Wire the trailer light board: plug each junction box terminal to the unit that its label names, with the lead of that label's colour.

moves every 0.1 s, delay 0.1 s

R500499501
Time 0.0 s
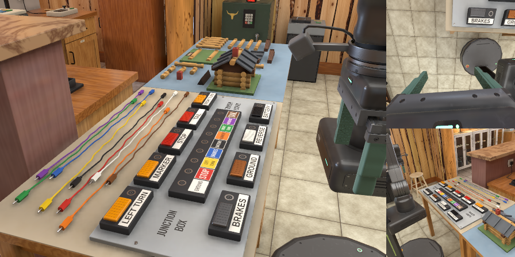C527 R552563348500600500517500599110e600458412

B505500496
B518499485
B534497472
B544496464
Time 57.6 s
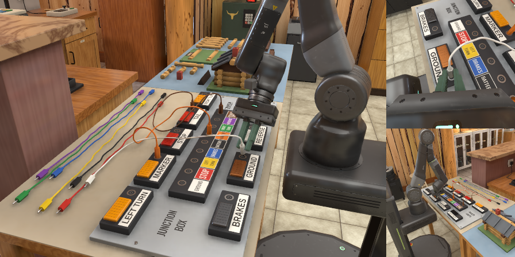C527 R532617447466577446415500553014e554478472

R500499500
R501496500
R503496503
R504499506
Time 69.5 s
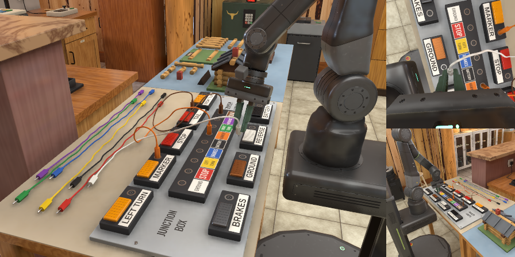C527 R530605452478594475411491545012e587469450

R506509495478501506500
R505514495480501505500
R504518496484501505500
R503518497491500503500
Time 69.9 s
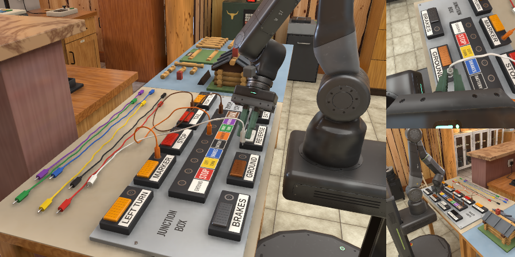C527 R532611449469579446413499549012e564473465

R502515498
R501509499
hold
hold
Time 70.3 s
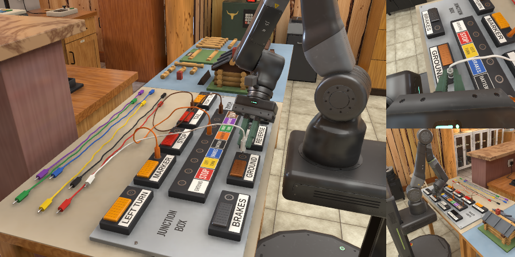C527 R533616449469577444413500549012e556477471

hold
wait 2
R500500499
hold
R500499499
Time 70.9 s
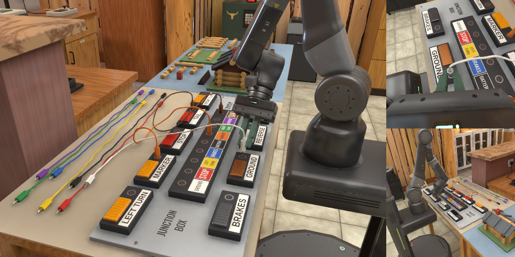C527 R533616449469577444413500548012e556477470

hold
hold
hold
R500503500
R500505500
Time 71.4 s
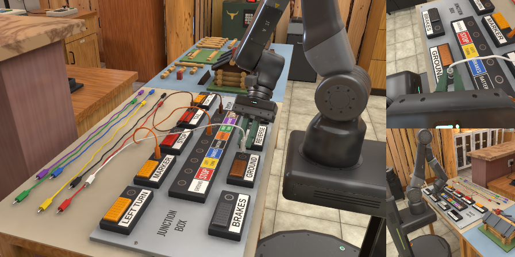C527 R533615449469577444413500548012e556477471

R500506500
R501507499
hold
hold
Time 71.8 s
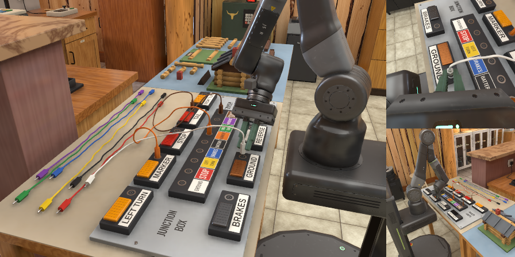C527 R533618449469577444413500549012e552479473

hold
R500505500
R500509500
R500511500
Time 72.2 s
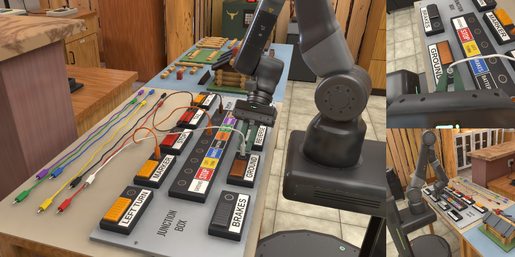C527 R533620449469577444413500548012e550481475

R500511499500500500500
R500509499
R500507499
R500503499
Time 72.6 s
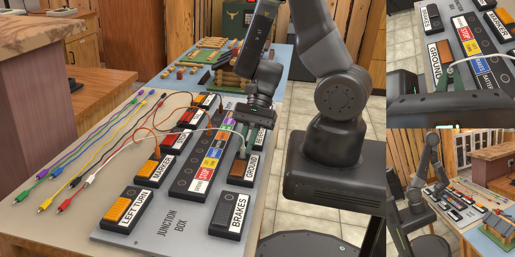C527 R533621449468576443413499549012e547482478

R500499499
hold
hold
hold
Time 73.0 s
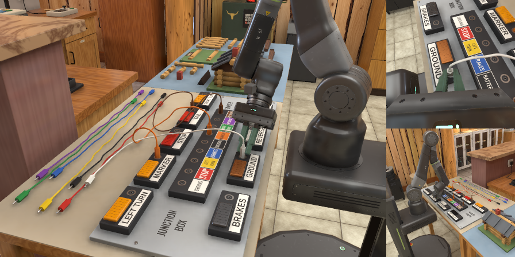C527 R533621449469577444413500548012e549481476

R500499500500500500510
R500499500500500500509
hold
hold
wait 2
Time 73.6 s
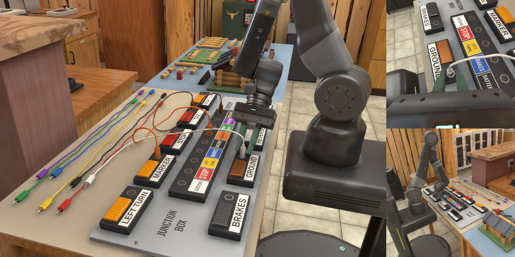C527 R533621449469577444413500548021e549481476

R502495502
R504487506
R506477509
R506467509
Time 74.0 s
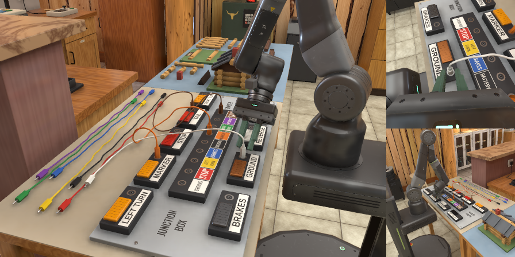C527 R534615451469577444413500548021e558477472

R499460507499502498500
R485457505496507495500
R472464503493513490500
R464477502490518484500
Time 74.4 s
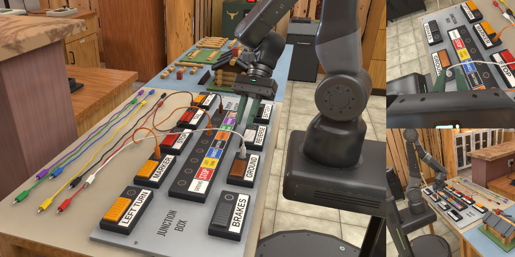C527 R529598454469576444418509557021e579470458

R460488501488522481500
R461494500487524480500
R462495499487524480500
R463496499488523479500
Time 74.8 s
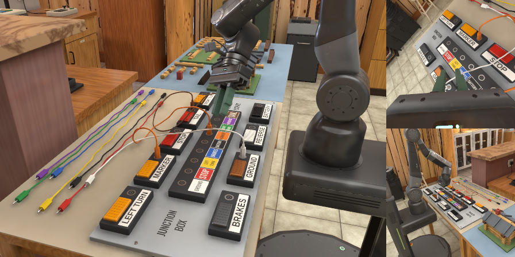C527 R514594454472575440444538574021e573471459

R463497500488523479500
R463498500488523479500
R463499499488523479500
R463499499489522478500
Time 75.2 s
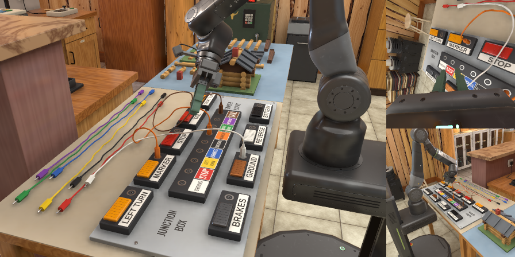C527 R495593453475573436494565576021e558475462

R464499499490522478500
R464500499490522478500
R464501499490522478500
R463501499490522477500
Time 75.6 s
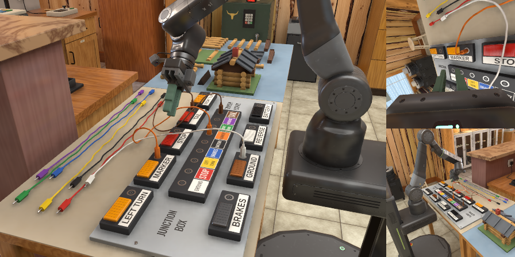C527 R479593453479571433540569561021e546480464

R464502498490522477500
R464504499490522477500
R464505499491521476500
R465507498491521476500
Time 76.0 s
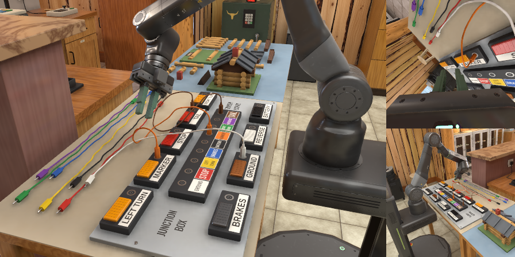C527 R463595452482569430578553533021e533488466

R466509496491521476500
R466511497492521476500
R466516496492520476500
R466523495492520476500
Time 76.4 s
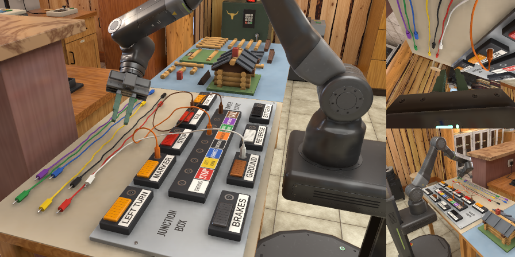C527 R447601450486566427598522500021e520498467

R470529494494516480500
R477533493497510488500
R485532493498505495500
R493527495
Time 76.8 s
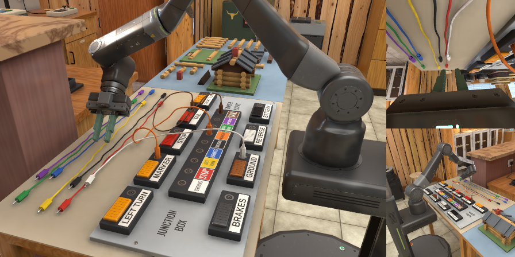C527 R437613448487565425599501484021e510509468

R498517497
R500507499
hold
R501499500
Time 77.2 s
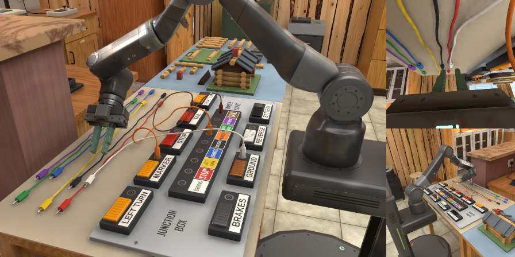C527 R436619446487564425599500483021e506514468

hold
hold
hold
R501498500
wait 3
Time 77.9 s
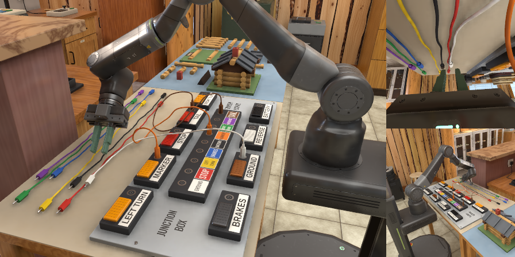C527 R436619446487564425599500483021e506514468

R499502490
R498505479
R497508472500499499500
R496510471
R497512475
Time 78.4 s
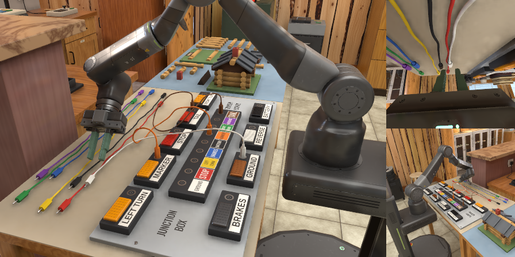C527 R435622437488565425599500484021e504516462

R498512480
R499510488
R501508494
R508504497
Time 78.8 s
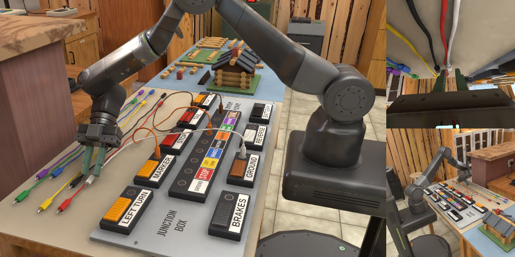C527 R434627430488565425599499484021e501519459

R513501497
R511503498
R505506500
hold
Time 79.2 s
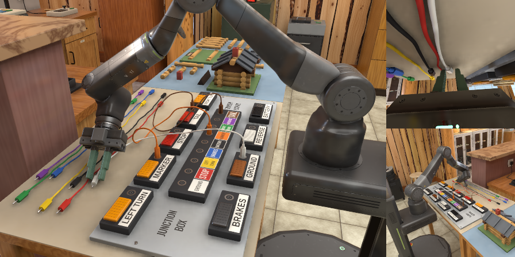C527 R437629429488564425599500484021e502518459

hold
R501500500500500500479
hold
hold
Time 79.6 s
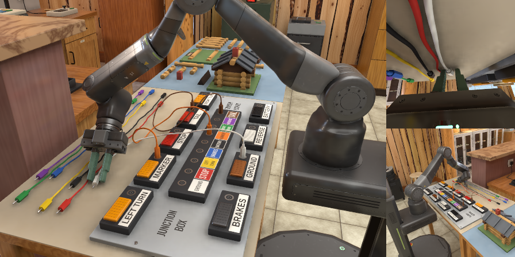C527 R437629429488564424599500484021e502518459

hold
hold
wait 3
R502491502
R503480503501500500500
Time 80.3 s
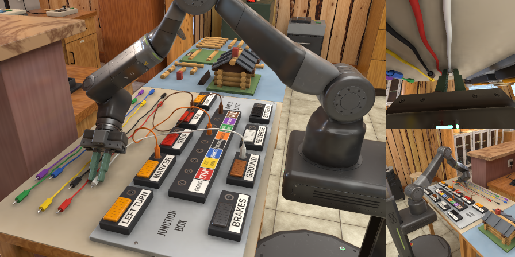C527 R437629429488564424599499484014e502517459

R504467504505500502500
R507460503510499503500
R511456501517498503500
R514456499523498504500
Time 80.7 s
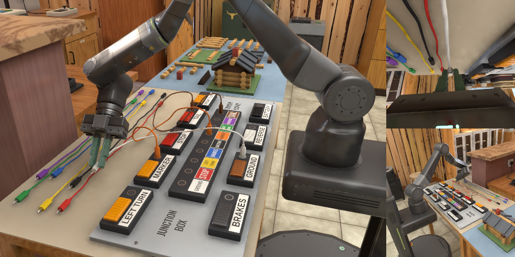C527 R439615430486572432599504485014e514503454

R518457496525498505500
R522460494526497504500
R526466493526497503500
R531471491526497502500
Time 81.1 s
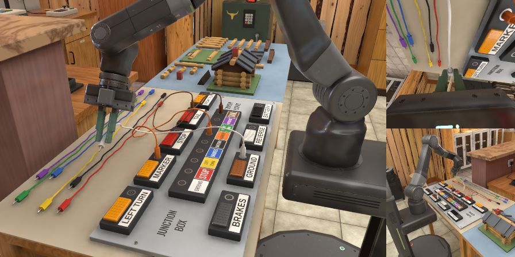C527 R448597429483591462599515492014e534486443

R535477491526496501500
R537482491526496501500
R539488492526496500500
R540492492526496499500
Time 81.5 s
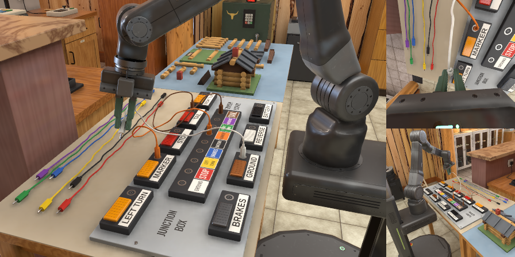C527 R463588425481598498598519504014e551478434

R540497492526496498500
R539502493526496497500
R536510493525497497500
R533518493525497496500
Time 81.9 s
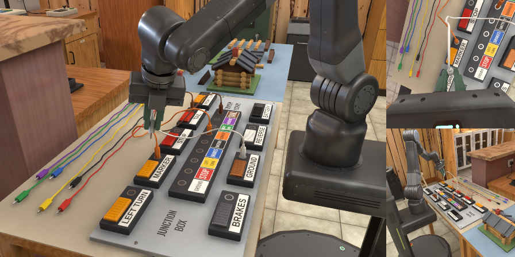C527 R480588422483592535598512517014e557478426

R528529494523497496500
R522538495519498496500
R515541498512499497500
R509538500
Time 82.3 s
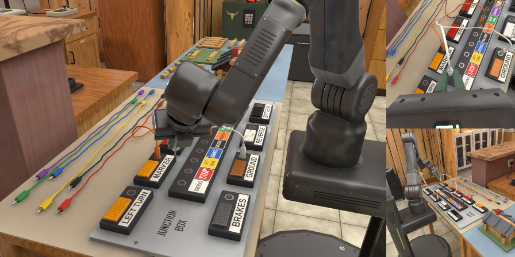C527 R491602419485577562597501522014e548487409

R506531501
R503523501
R501515501
R500510501
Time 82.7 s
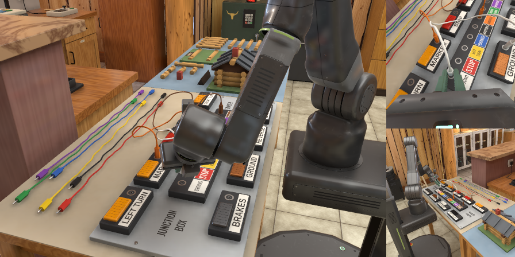C527 R493614419486576563597500523014e543492404

R500508500
R501507500
hold
hold
